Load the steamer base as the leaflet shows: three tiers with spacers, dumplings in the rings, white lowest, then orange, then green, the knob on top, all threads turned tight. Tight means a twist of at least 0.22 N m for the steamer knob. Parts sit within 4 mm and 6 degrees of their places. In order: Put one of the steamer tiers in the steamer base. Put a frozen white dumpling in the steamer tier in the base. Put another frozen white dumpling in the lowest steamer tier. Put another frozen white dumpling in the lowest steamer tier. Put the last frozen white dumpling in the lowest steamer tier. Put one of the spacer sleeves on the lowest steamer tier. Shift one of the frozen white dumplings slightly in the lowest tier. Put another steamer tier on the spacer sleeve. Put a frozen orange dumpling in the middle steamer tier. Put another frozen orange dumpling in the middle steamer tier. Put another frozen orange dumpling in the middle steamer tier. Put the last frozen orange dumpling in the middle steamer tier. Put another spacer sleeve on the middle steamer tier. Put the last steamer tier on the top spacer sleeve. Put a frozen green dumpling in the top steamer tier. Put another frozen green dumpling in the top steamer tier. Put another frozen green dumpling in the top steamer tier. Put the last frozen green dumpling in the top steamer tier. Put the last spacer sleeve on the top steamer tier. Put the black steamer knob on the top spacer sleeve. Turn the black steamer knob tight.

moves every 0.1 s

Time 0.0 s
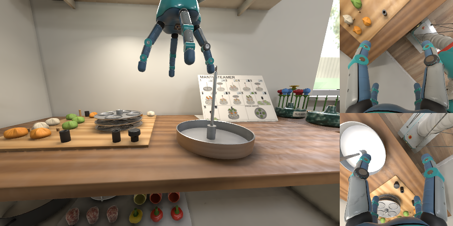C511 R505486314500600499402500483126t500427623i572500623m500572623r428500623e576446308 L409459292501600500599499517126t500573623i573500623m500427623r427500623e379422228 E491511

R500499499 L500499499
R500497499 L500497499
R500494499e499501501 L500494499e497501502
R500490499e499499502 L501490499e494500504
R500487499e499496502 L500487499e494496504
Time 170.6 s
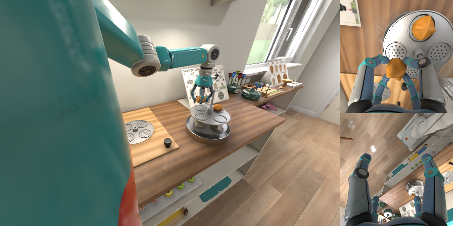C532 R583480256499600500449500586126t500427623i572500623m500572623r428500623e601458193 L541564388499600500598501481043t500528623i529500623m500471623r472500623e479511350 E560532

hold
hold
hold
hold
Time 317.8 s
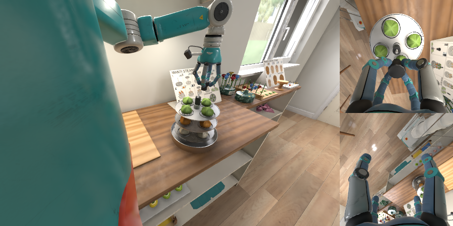C532 R583480256499600500449500586126t500427623i572500623m500572623r428500623e601458193 L537536367500600499412500547030t500523623i522500623m500479623r478500623e466495360 E560532

hold
hold
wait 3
L498498499
hold
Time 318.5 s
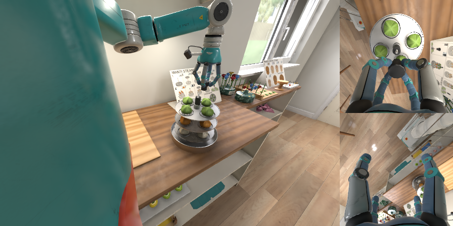C532 R583480256499600500449500586126t500427623i572500623m500572623r428500623e601458193 L537536366500600499412500548030t500523623i522500623m500480623r478500623e466495360 E560532

hold
hold
L491502497
L483506495500500499500
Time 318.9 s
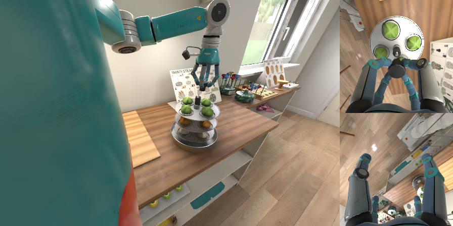C532 R583480256499600500449500586126t500427623i572500623m500572623r428500623e601458193 L534537366500600499412500548030t500523623i522500623m500480623r478500623e464495360 E560532

L485508496
L492509498
L497511499
L500511499
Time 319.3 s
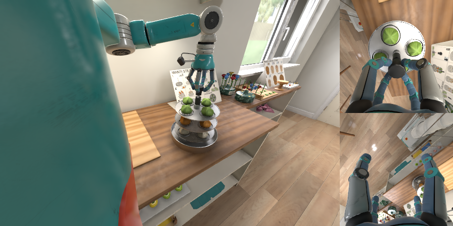C532 R583480256499600500449500586126t500427623i572500623m500572623r428500623e601458193 L531541365501600499412501547030t500523623i522500623m500479623r478500623e459497360 E560532

L499508499
hold
hold
hold
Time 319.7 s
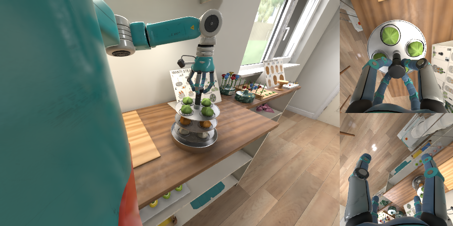C532 R583480256499600500449500586126t500427623i572500623m500572623r428500623e601458193 L532542365501600500412501547030t500523622i521500623m500479623r478500623e459497360 E560532

L498501499500521500500
L497501499500543500500
L497501499500552500500i488501495r512501495
L497501499499553501500i488501495r513501495
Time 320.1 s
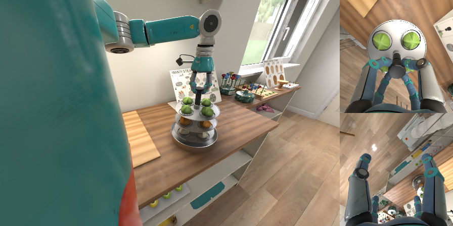C532 R583480256499600500449500586126t500427623i572500623m500572623r428500623e601458193 L532542365501600499454501589030t500523622i521500623m500479623r478500623e459495360 E560532

L497501499499553501500
L497501499500553501500
L497501499500552501500i488501495m499513494r513501495
L497501499500553501500i488501495m499513495r512501495
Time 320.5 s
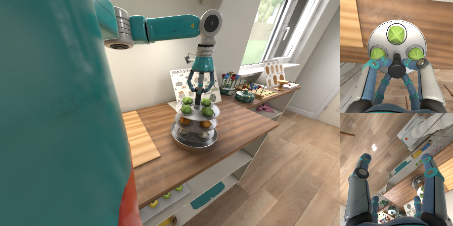C532 R583480256499600500449500586126t500427623i572500623m500572623r428500623e601458193 L531542365500600499529501596030t500523622i521500623m500480623r478500623e459492361 E560532

L497501500499553500500i488501495m499512495r513501495
L497501500499553500500i488501495m499512495r513501495
L497501500500553501500i488501495m499512495r513501495
L497501500500553501500i488501495m499512495r513501495
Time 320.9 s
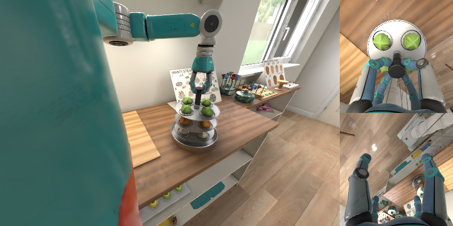C532 R583480256499600500449500586126t500427623i572500623m500572623r428500623e601458193 L531542365499600499588501548030t500523622i521500623m500480623r478500623e459490362 E560532

L497501500499553501500i488501495m499512495r512501495
L497501500500553501500i488501495m499512495r512501495
L497501500500553501500i488502495m499512495r512502495
L497501500500553501500i488502495m499512495r512502495
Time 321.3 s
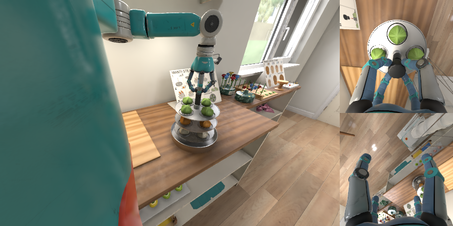C532 R583480256499600500449500586126t500427623i572500623m500572623r428500623e601458193 L531542365499600500596501472030t500523622i522500623m500480623r478500622e459488362 E560532

L497501500499553501500i488502495m499512495r512502496
L497501500499554501500i488502495m499512495r512502496
L498501500500554501500i487502495m499512495r512502496
L498501500500553501500i487502495m499512495r512502495e499501500
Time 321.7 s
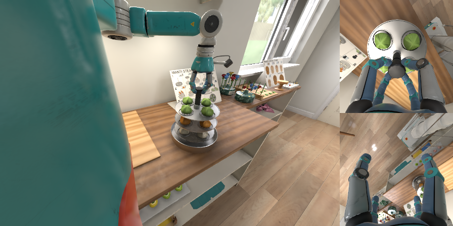C532 R583480256499600500449500586126t500427623i572500623m500572623r428500623e601458193 L531542366500600501549501413030t500523622i522500623m500480623r478500623e459486362 E560532

L498501500500553501500i487502495m499512495r512502495
L498501500499553501500i487502495m499512495r512502495
L498501500499553501500i487502495m499512495r512502495
L498501500500553501500i487502495m499512495r512502495
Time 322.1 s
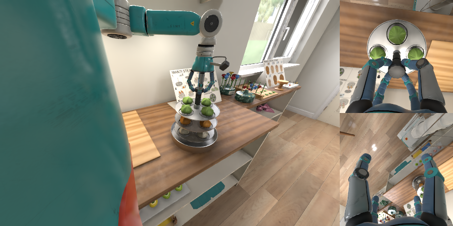C532 R583480256499600500449500586126t500427623i572500623m500572623r428500623e601458194 L532542366500600501473501404030t500523622i522500623m500480623r478500623e459485363 E560532

L498501499500553500500i487502495m499512495r512502495
L498501499500554501500i487502495m499512495r512502495
L498501499500553501500i487502495m499513495r512502495
L498501499500549501500i487502495m499513495r512502495
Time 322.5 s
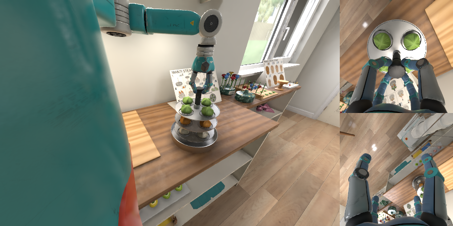C532 R583480256499600500449500586126t500427623i572500623m500572623r428500623e601458193 L532542365501600501413501450030t500523622i522500623m500479623r478500623e459484363 E560532

L498501499500531500500i487502495m499513495r512502495
Li487502495m499513494r512502495
Li488502495m499513494r512502495
L498501500500501501500i488502495m499513494r512502495
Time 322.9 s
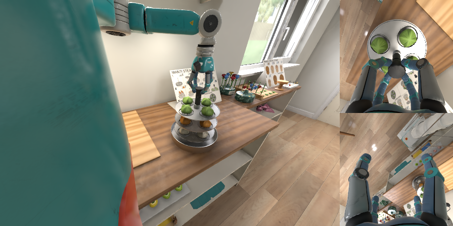C532 R583480256499600500449500586126t500427623i572500623m500572623r428500623e601458193 L532542365502600501406502467030t500523622i522500623m500479623r478500623e459483363 E560532

Li487502495m499513495r512502495
Li488502495m499513495r512502495
Lt500494497i491501496m499510496r509501496
L497501500500499501500t500498499i497500499m500503499r503500499
L497500500t500501500i501500500m500499500r499500500
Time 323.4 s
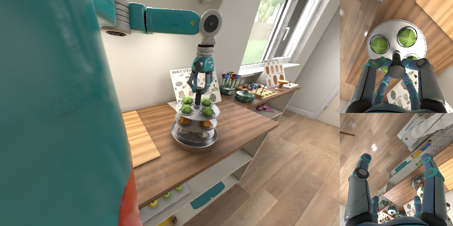C532 R583480256499600500449500586126t500427623i572500623m500572623r428500623e601458194 L532542365501600501406501467031t500523622i522500623m500478623r478500623e459483363 E560532

L497499499499497501500t500502500i502500500m500498500r498500500
L496499499499492501500t500504500i503500500m500497500r497500500
L497499500500475501500t500503500
L498499500501457500500t500501500r498500500
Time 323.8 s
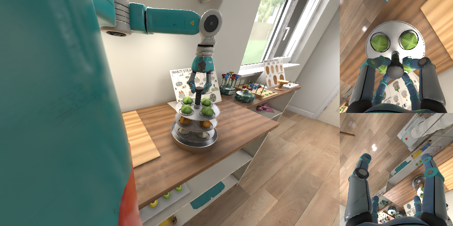C532 R583480256500600500449500586126t500427623i572500623m500572623r428500623e601458193 L531542365499600500418500443039t500527622i525500623m500474624r475500623e459483363 E560532

L499498500501449499500m500501499
L499498499500447499500
L500498499500447500500
L500499500500448500500
